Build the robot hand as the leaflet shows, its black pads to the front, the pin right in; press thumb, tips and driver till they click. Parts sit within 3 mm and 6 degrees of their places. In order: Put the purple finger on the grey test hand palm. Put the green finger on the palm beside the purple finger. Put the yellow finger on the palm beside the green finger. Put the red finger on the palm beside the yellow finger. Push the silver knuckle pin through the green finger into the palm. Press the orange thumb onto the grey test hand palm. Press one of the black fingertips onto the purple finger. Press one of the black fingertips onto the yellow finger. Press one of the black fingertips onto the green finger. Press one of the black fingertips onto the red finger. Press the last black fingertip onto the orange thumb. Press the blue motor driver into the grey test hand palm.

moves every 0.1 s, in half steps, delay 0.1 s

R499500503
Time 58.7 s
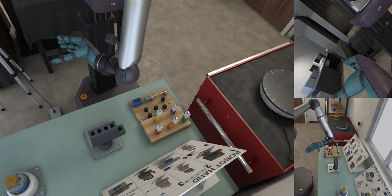C557 R443626372401503486486516598096t515488623i521606624m504606625r487607622l472604602e505551399

B502495500
B506483500
B510469500
B512464500
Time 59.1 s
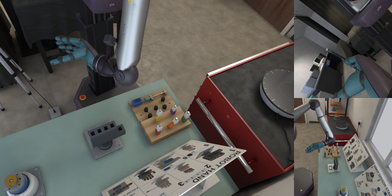C557 R439626367401503485486516598096t515488623i521606624m504606625r487607622l472604602e501551393

R492500496 B510469500
B505484500
hold
hold
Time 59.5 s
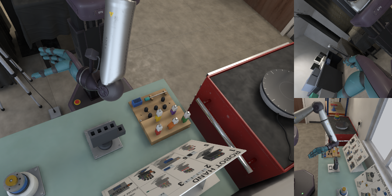C557 R432627358401503486487516598096t515488623i521606624m504606625r487607622l472604602e495551387

hold
hold
hold
hold
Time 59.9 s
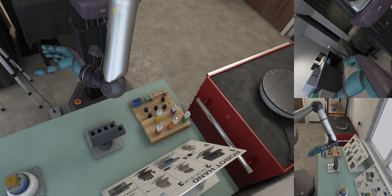C557 R433626359401503486486516598096t515488623i521606624m504606625r487607622l472604602e496551387

hold
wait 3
Ri498500500m500487500r500495501
Ri496500500m500461491r500472499l501485506
Ri495500500m501443468r501440477l505454502
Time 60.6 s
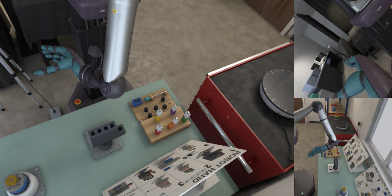C557 R433626359401503486486516598096t515488623i520606624m504599625r487604622l472604602e496551387

Rm502452453r502440452l507436478
Ri498500500m502476459r504464447l506451454
Rm501494478r502491466l504479458
Rl501499476
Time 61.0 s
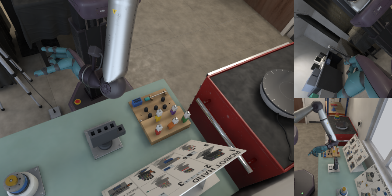C557 R433626359401503486486516598071t515488623i516604624m506544578r490539573l478537574e496551387

Rr500501497l501501495
R507502502t500509501i499491501l501501497
R527510503496502500500t500512501i499489501r500500499
R548520502490506495500t500513501i500487501
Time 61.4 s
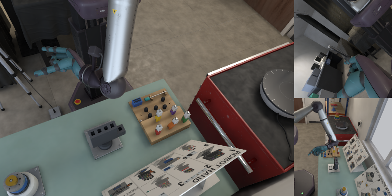C557 R434627359401503486486516598065t515492624i515600625m506544575r490540567l479539561e496551387

R566528501479512491500t500512500i500487500l500500499
R573530501470518488500t500513500i500487500
R568528500465520487500t500513500i500488500
R562524501463522486500t500512500i500487500
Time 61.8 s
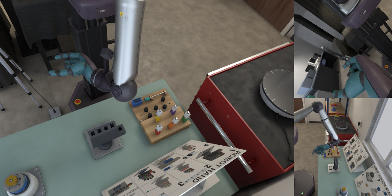C557 R446632359401507493495530595041t515508624i515584625m506544575r490540566l479539560e498552387

R558522500462522484500t500511500i500488500
R555520499462522484500t500509500i500495500
R553520500462522484500t500507500i500496500
R553520500463522486500t501505499i501491499m500500499r500500499l500500499
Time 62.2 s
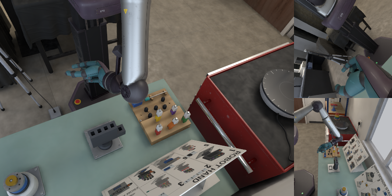C557 R457636360401516504511551585022t515521624i515573625m506544575r490540566l479539560e498550389

R554520501463522486500t500501500i500498500r500501500l501500500
R556520501462522484500t501509498i501491498m500500499r500500499l500500499
R556520501462522484500t499499500i499503500m500500501r500500501l501500500
R554520501462522484500m500500501
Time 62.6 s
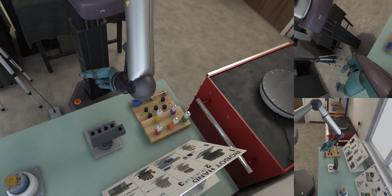C557 R467641360404527512528567569013t516527624i516566624m506544574r490540565l479539559e498546391

R554520501463520486500t499496501i499505501
R554520501463520486500
R554518501462522484500
R555518503462522484500
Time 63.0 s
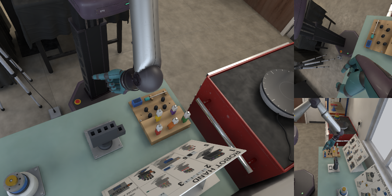C557 R477645360409538517541578547018t515524624i515570625m506544575r490540566l479539559e499542395

R555518503462522484500
R553520504462522484500
R552520502462522484500
R552520502462520484500
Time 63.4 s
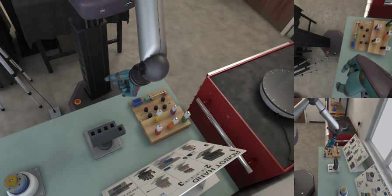C557 R488649360416551518554581521018t515524624i515570625m506544575r490540566l479539559e500537401

R555520503462520484500
R555520503462520484500
R555520503462522484500
R553520504463522486500
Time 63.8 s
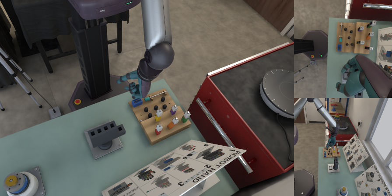C557 R498653360423562516562578495018t515524624i515570625m506544575r490540566l479539559e502533407

R553520504463522486500
R553520506462522484500
R553520506462520484500
R553520504462520484500
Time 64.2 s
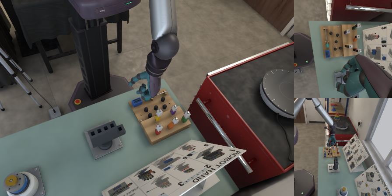C557 R509658361431572510566568469018t515524624i515570625m506544575r490540566l479539559e508532414

R553520504462520484500
R553520504462522484500
R553522506463522486500
R553522506463522486500
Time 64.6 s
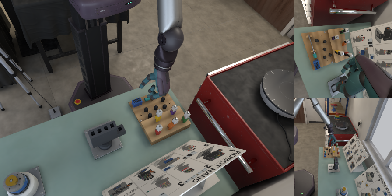C557 R518661361438579502567554448018t515524624i515570625m506544575r490540566l479539559e515533421

R553524506461520487500
R553522506461520487500
R553522506461520487500
R553522504462522484500
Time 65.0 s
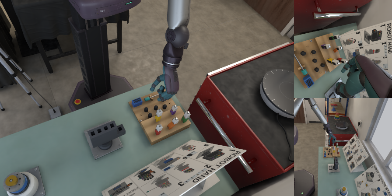C557 R529666362446583490561531427018t515524624i515570625m506544575r490540566l479539559e534545441

R555524503462522484500
R557526504463520486500
R568530505464518488500
R570532506471516490500
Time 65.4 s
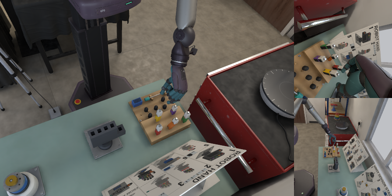C557 R540671362451584477552508415018t515524624i515570625m506544575r490540566l479539559e545568464

R563532504480510492500
R546526502490504495500e506588545
Re502550523
R507504502
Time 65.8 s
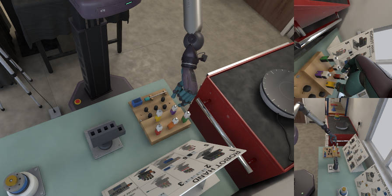C557 R551676362453583471547495412018t515524624i515570625m506544575r490540566l479539559e547586474

R498500501
hold
hold
hold
hold
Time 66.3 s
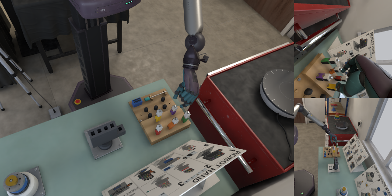C557 R552677362453583470547495412018t515524624i515570625m506544575r490540566l479539559e547586474

R494496500
hold
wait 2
R496514501500502500500
R496530500500504500500
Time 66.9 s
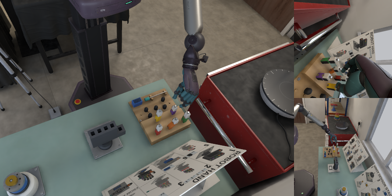C557 R551677362453583470547495412018t515524624i515570625m506544575r490540566l479539559e547586474

R494544500500504500500
R496546500500504500500
R496544501
R496538501
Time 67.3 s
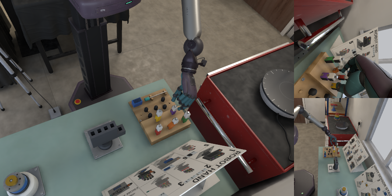C557 R551684362452583472545495411018t515524624i515570625m506544575r490540566l479539559e547594474

R498528501
R498520501t500505500i500496500
R498512501
Rt500505500i500496500
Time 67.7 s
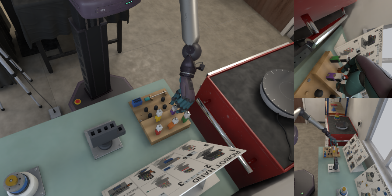C557 R551690362452583472545495411015t515526624i515569625m506544575r490540566l479539559e547598473

R498502501t500504500i500495500
R498500501t500504500
Rt500504500i500495500
Rt500499500i500499500
